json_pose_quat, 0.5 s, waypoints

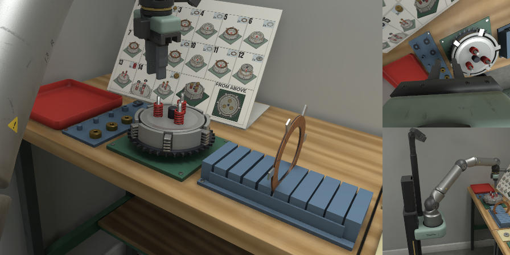R 641 260 131, 5 0 -100, -33 -94 -2, 28. Camera 23 -224 372, 77 48 -43, 55 -83 7
{"arm": {"position": [0.641, 0.260, 0.131], "rotation": [0.006, -0.985, 0.169, -0.026], "gripper": 0.028}}

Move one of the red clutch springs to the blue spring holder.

{"arm": {"position": [0.580, 0.204, 0.113], "rotation": [0.001, -0.966, 0.259, 0.000]}}
